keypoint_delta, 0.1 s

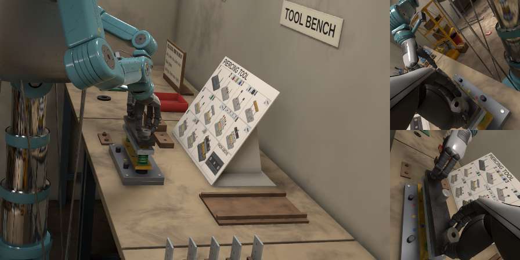R -77 547 1640, 0 100 -1, 48 0 88, 32, tips 14 23 124, 24 70 125, 6 70 125. L -131 546 1822, -1 100 1, -6 -1 100, 31, tips 15 -23 124, 23 -69 125, 7 -69 125. Base. Camera 1520, 4 31 95, 99 -12 0

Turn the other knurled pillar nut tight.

R501500499520500489478500511t500500500i499501500m500500500 L500499499477501496525500501t500500500i500499500m500499500 B500500500
